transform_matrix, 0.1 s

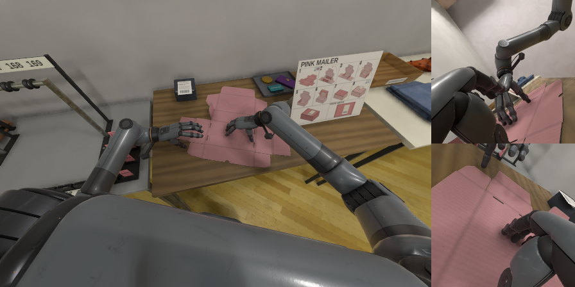R 533 -19 795, 1 6 -100, 14 99 6, 96, tips 16 -18 120, 29 106 123, 6 107 124, -18 107 121. L 434 186 843, 25 -68 -69, -24 64 -73, 96, tips 17 13 122, 29 -105 124, 6 -108 125, -18 -108 121. Base. Head 12 58. Camera 112 13 1370, 52 11 -85, 20 -98 0
right matrix: -0.990 0.139 0.012 0.533 0.139 0.989 0.058 -0.019 -0.004 0.059 -0.998 0.795; gripper: 0.096; thumb: 0.016 -0.018 0.120; index: 0.029 0.106 0.123; middle: 0.006 0.107 0.124; ring: -0.018 0.107 0.121
left matrix: -0.939 -0.238 0.248 0.434 -0.344 0.644 -0.683 0.186 0.003 -0.727 -0.687 0.843; gripper: 0.096; thumb: 0.017 0.013 0.122; index: 0.029 -0.105 0.124; middle: 0.006 -0.108 0.125; ring: -0.018 -0.108 0.121
base: 0.000 0.000 0.000
head: 0.202 1.012

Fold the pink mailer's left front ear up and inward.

right matrix: -0.991 0.137 -0.011 0.531 0.136 0.989 0.064 -0.019 0.020 0.062 -0.998 0.774; gripper: 0.093; thumb: 0.019 0.014 0.127; index: 0.029 0.106 0.124; middle: 0.006 0.087 0.127
left matrix: -0.939 -0.242 0.246 0.437 -0.345 0.644 -0.683 0.186 0.007 -0.726 -0.688 0.839; thumb: 0.017 0.012 0.122; index: 0.029 -0.107 0.124; ring: -0.018 -0.107 0.121
